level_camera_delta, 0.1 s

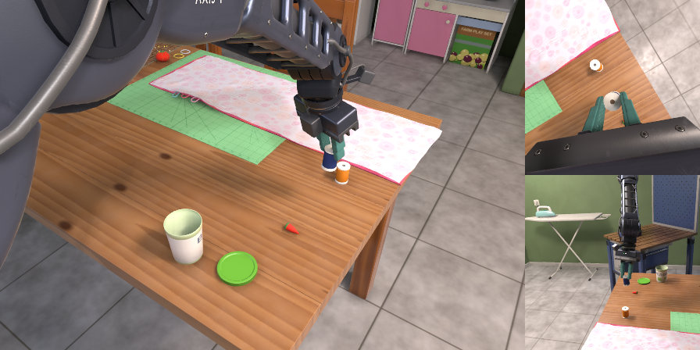R 132 465 653, 24 95 21, 60 2 -80, 27. Camera 620, 0 63 78, 100 0 0

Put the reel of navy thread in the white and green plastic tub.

R441501472497512504495
